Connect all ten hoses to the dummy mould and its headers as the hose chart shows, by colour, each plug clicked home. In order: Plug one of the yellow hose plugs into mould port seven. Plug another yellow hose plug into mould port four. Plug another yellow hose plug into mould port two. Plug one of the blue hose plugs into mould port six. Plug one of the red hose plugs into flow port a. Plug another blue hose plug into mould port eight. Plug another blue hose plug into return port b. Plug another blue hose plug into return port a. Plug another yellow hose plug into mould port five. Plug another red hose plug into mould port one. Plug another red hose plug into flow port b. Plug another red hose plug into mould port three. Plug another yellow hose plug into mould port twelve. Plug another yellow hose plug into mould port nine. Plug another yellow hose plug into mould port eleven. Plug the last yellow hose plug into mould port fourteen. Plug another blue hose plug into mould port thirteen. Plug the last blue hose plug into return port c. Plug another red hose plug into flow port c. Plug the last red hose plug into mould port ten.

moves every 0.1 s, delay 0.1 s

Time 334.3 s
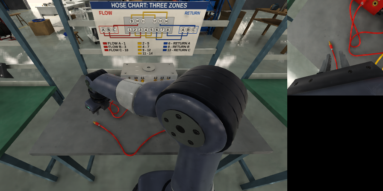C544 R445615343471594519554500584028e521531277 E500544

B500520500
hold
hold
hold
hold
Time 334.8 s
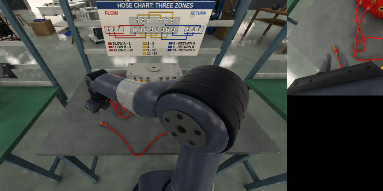C544 R445615343471594519554500584028e521531277 E500544

R499510500502500503504
R499521501503499506500
R498527501504499507500
R497528500505499507500
R498525500505499507500
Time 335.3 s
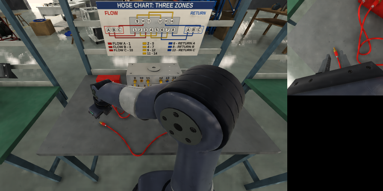C544 R444626343462589524553500585032e520532278 E500544

R499519500503500506500
R500509500502500503500
hold
R501499500
hold
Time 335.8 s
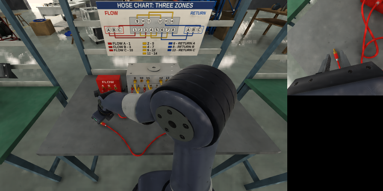C544 R443631344458587527553499585032e519532279 E500544

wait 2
R500509498499498500497
R499519497499497500497
R499525498499497500500
R500526498
R501521499500499500500
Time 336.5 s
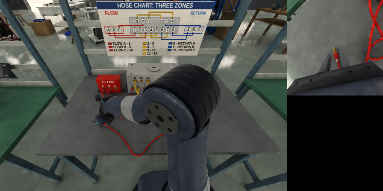C544 R443641343457587524550501587029e514535284 E500544

R501513499
R501506499
hold
hold
R501499500500500500471
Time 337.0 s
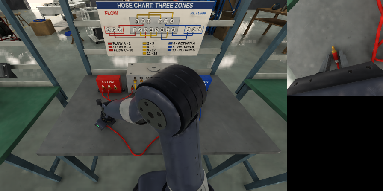C544 R443645343457587524549500587029e513536285 E500544

hold
hold
hold
hold
hold
hold
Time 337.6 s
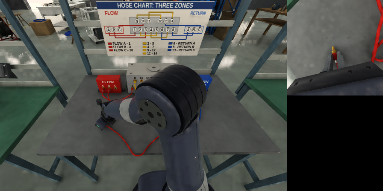C544 R443645343457587524549500587014e513536285 E500544

hold
R501488501
R502474503500502500500
R503461513500508500500
R504454524500514500500
R506453534500520500500
R508456542501525500500
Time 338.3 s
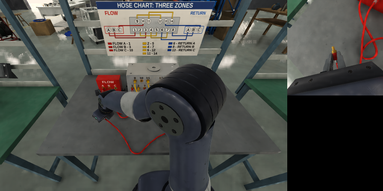C544 R444628350461587530561501579014e519533281 E500544

R509466549501529499500
R510477553501532499500
R510495554501533500500
R510511553501532500500
R509523549501529500500
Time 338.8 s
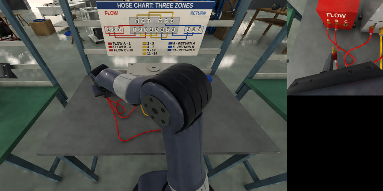C544 R448616377483587546594500534014e511539292 E500544

R508529545501524500500
R506530536501516500500
R504528528500510500500
R502522520
R501516513500501500500
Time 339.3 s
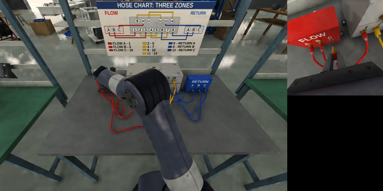C544 R452632398500587549600500501014e502551307 E500544

R501509506
hold
hold
hold
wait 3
R500499498
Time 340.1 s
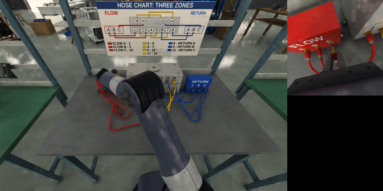C544 R452635400500587549600500501014e501553309 E500544

hold
hold
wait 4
R499499503
R498499507500501501500
R499500509
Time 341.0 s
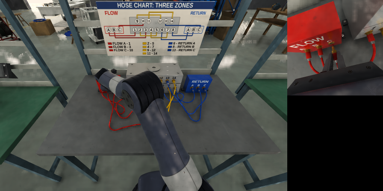C544 R451635401500587549600500501014e500554310 E500544

R500499508
R500499507
R500499507
hold
R501499503
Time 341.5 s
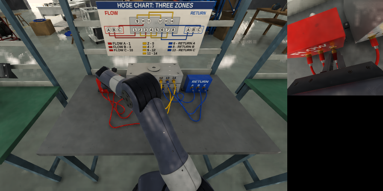C544 R451635405500588548600500500014e499556312 E500544

hold
hold
R501499506
R501499510
R501499512
R501499513
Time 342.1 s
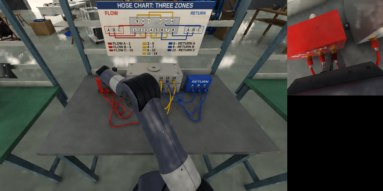C544 R451635407500588547600500500015e499558314 E500544

hold
hold
R501499502
R501499498
R501498496
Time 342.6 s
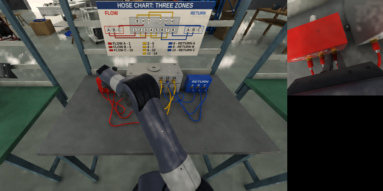C544 R451635407499588548600500500015e499558314 E500544

R501498496
R501498496
hold
hold
R501498499500500500500
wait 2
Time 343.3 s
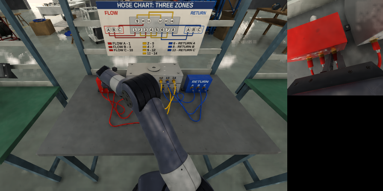C544 R451635407499587549600501500015e499557313 E500544

hold
R501499499
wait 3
R501499499500500500511
hold
hold
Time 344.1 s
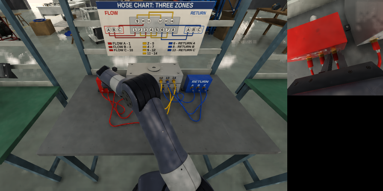C544 R451635407499587549600500500026e499557313 E500544

hold
R501496498
R502486493
R504473487500502500506
R512462481500508500500
R522457475500514500500
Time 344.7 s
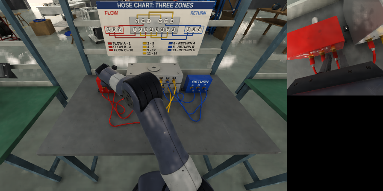C544 R452627404501587549600500498032e502552308 E500544

R533461470500521500500
R541469466501526499500
R546479462501530499500
R549488460500532500500
R550494459500532500500
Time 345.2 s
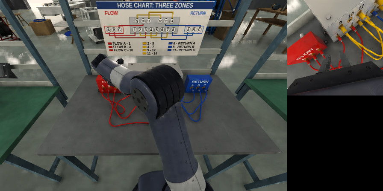C544 R474611384524587543587501450032e511539294 E500544

R551498457500533499500
R550500457500533499500
R550503457499533499500
R549509458499532499500
R546517459500531499500
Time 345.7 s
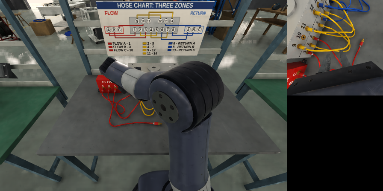C544 R497611364543587524549500413032e521533284 E500544

R541525463500528499500
R535531468499524500500
R527531475499519500500
R520528480500515500500
R515523485500511500500
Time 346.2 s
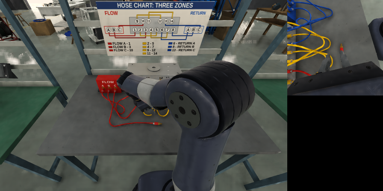C544 R516625347550587503506500400032e525532283 E500544

R511516490500507500500
R506508495
hold
hold
hold
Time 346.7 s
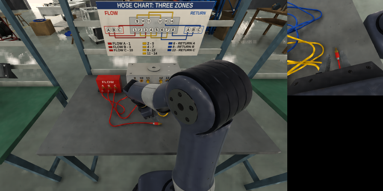C544 R519631344550587499498500400032e525532284 E500544

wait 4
R501500500
hold
hold
R501501500500501500500
R501509499500503500500
R502519499500504501500
R503525499500504501500
R503527498500503501500
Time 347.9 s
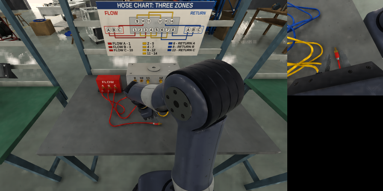C544 R520637344549587497493500400032e523534288 E500544

R501521499
R501514499
R501507499
hold
hold
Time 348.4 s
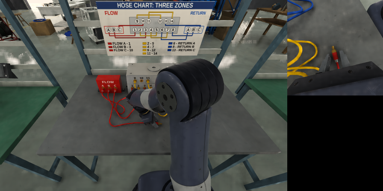C544 R520646343549587496491500400032e521536292 E500544

R500499500500500500468
hold
hold
hold
hold
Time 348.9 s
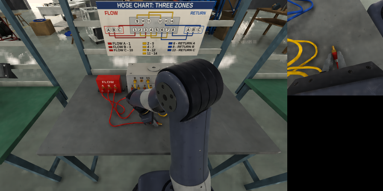C544 R520646343549587496491500400015e521536292 E500544

hold
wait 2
R501487500
R500473501500499500500
R499458506500494500500
R497448511500488500500
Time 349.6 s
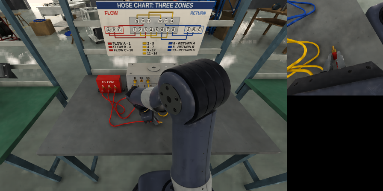C544 R520638344549587496493500400014e524533286 E500544

R494444519500482500500
R491449525500476499500
R488461531500470499500
R486474534500467499500
R486488535500466500500
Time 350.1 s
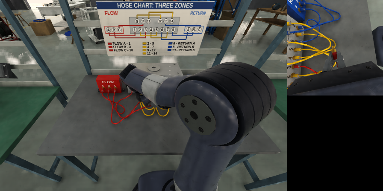C544 R515612357546587517535500406014e528530279 E500544

R485495535500465500500
R485499534500466500500
R484500534501466500500
R483500534501466501500
R483499532501466501500
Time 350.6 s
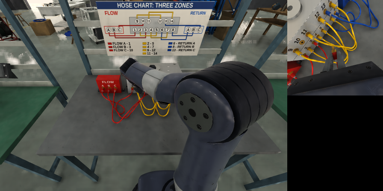C544 R506610376528586542584499446014e528531281 E500544

R483499532500466501500
R485500532500469501500
R489509532501476500500
R493518529501485500500
R496521522500493501500
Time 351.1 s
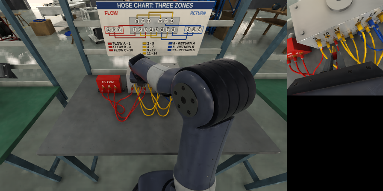C544 R498612393502586551600499496014e527534290 E500544

R499517514500498501500
R501509506
R501503501
hold
hold
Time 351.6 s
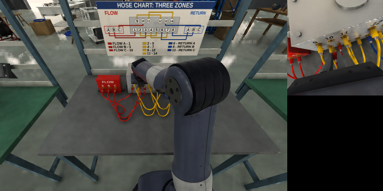C544 R498619399500586551600500500014e526536295 E500544

R501499499
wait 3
R501498505500499500500
R501498511
R501499512
R501499510
R501498508
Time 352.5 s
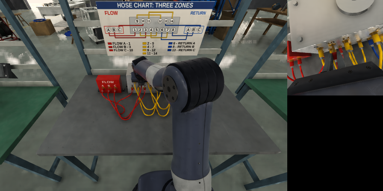C544 R498618403500586551600500501014e525538298 E500544

R501499507
R501499505
hold
hold
R501499506
R501499510
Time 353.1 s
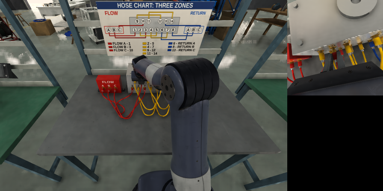C544 R498618405500586550600500501014e525539301 E500544

R501499512
R501499513
R501499512
R501499507
R501499502
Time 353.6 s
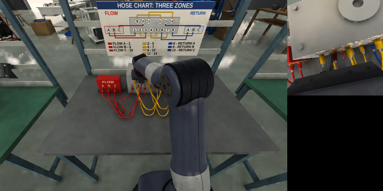C544 R498618408500587549600500501015e524540303 E500544

R501499498
R501499496
R501499495
hold
hold
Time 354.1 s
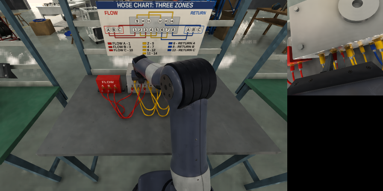C544 R498618407499586552600500501014e525539301 E500544

R501499498500500500500
hold
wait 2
R501499499
hold
hold
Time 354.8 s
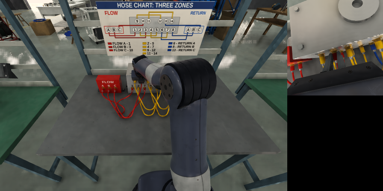C544 R498618408499586552600500501014e525539301 E500544

hold
R501499499500500500511
hold
hold
hold
R501497498
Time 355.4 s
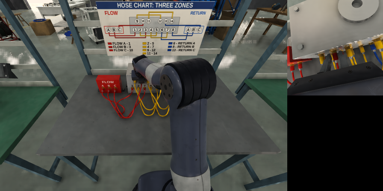C544 R498618408499586552600500501025e525539302 E500544

R501488492
R502477485
R506467476501500500500
R511463468502500500540
R515465460503500500540
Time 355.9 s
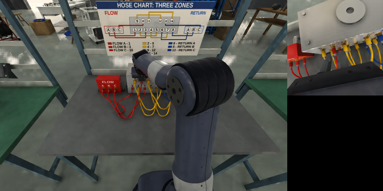C544 R500605398499585553600500501027e529533289 E500544

R517470456504501500540
R518472454504501500540
R518474454504500500535
R518475456504500500500
R517477459504500500500
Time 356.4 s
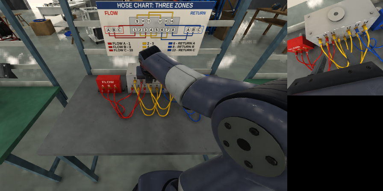C544 R509590374500580560600500501072e539528261 E500544

R514481465503500500500
R512485472502500500500
R509488478502501500500
R506491485
R504495492
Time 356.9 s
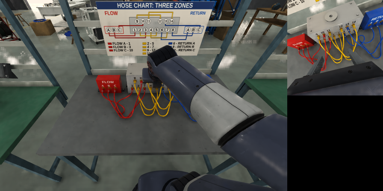C544 R514582360500577564600500500080e546529244 E500544

R502498498500500499500
hold
hold
hold
hold
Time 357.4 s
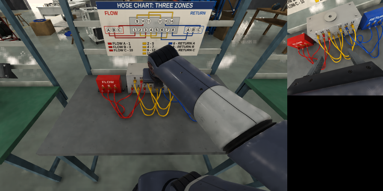C544 R515582359501577564600499500080e546530243 E500544

hold
hold
hold
hold
hold
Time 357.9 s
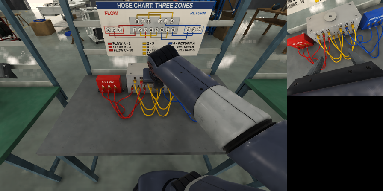C544 R515582359500577564600499500080e546529243 E500544

done
